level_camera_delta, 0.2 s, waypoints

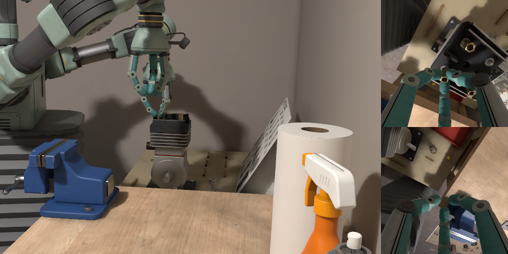R -95 146 1118, 0 100 0, -10 0 -100, 16, tips 0 -16 147, 14 9 147, -14 8 146. L -86 239 1339, 1 100 0, 51 -1 86, 8, tips 0 12 145, 10 -6 146, -11 -6 145. Base. Camera 494, 1 21 98, 100 -3 0

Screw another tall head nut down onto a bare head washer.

R500500500500500500499t500500500i500500500m500500500 L501499500500573500492t500484491i480513486m521512486 B500500500
